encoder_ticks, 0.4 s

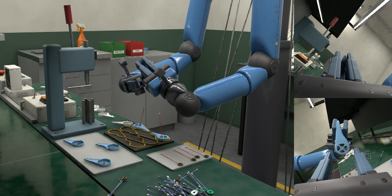R joints -10 3 72 104 -86 90, 421 62 201, -4 98 22, 96 10 -27, 52. L joints 13 -10 89 118 -83 109, 440 101 269, 40 -80 44, -84 -14 52, 16. Torso joints 718. Base. Camera 740 1178 426, -28 -93 -24, -96 28 1
1936,2084,2863,3234,1069,3067,52,2201,1934,3059,3395,1099,3292,16,718,0,0,2048

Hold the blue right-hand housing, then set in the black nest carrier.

1899,2085,2873,3240,1106,3087,52,2201,1934,3059,3395,1099,3292,10,718,0,0,2048
